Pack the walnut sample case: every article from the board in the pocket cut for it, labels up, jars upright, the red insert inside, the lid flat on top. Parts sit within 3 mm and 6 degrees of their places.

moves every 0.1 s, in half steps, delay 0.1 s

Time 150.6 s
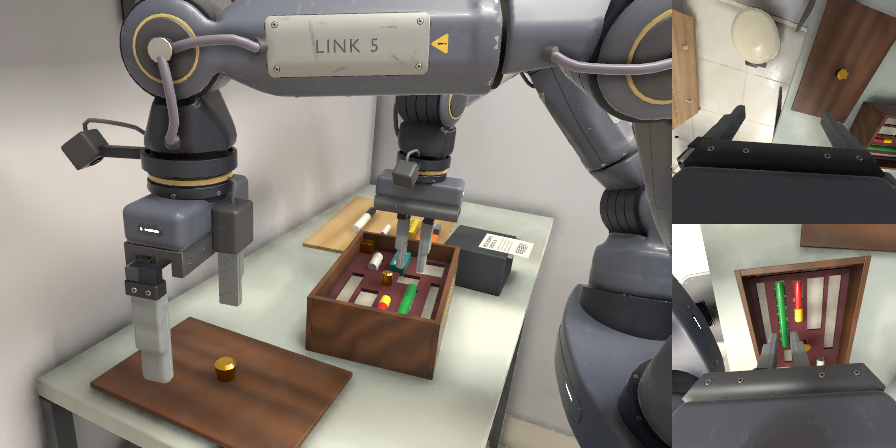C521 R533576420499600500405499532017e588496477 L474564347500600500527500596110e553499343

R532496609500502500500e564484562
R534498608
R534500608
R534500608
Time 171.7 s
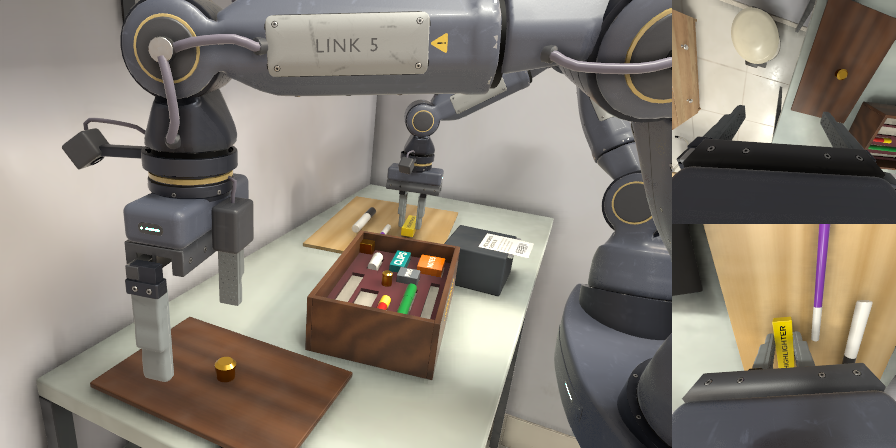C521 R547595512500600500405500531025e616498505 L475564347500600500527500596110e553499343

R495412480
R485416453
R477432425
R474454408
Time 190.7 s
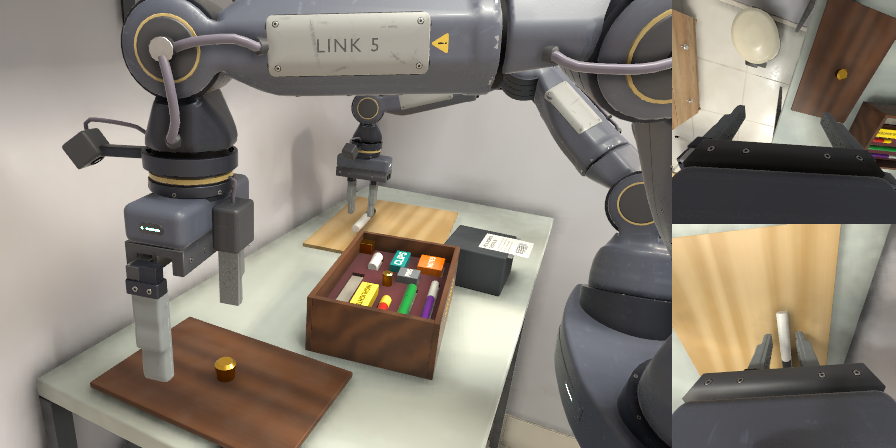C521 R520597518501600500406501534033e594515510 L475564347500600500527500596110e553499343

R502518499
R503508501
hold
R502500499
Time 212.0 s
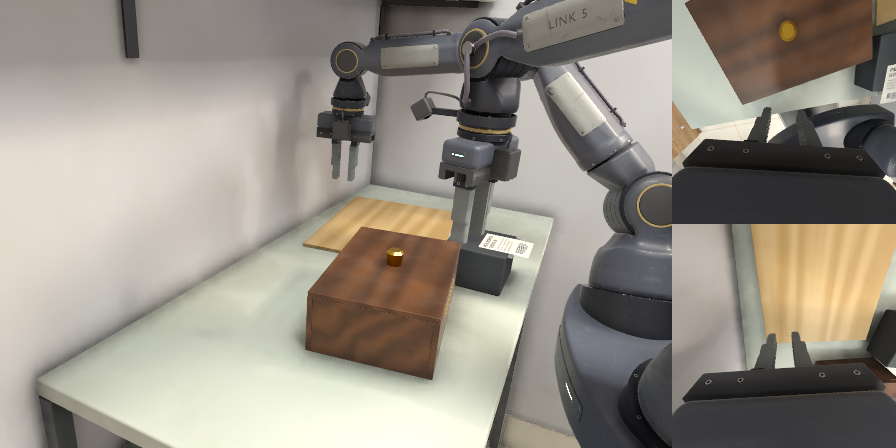C521 R509572508499600500595501469021e585503488 L548562408500600501569500573036e587481343

done
